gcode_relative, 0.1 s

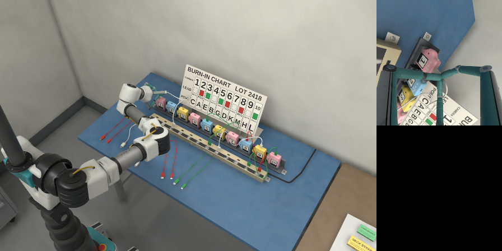R 805 45 882, 74 -1 -67, 67 3 74, 0, tips 0 -1 163, 7 6 167, -7 6 167. Base. Camera -272 -955 2300, 52 40 -75, 57 -82 -4

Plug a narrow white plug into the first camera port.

G91 G1 X0.2 Y0.5 Z2.8
M100 (thumb) 0.0 -6.1 2.0
M100 (index) 6.0 3.4 2.5
M100 (middle) -6.0 3.4 2.5
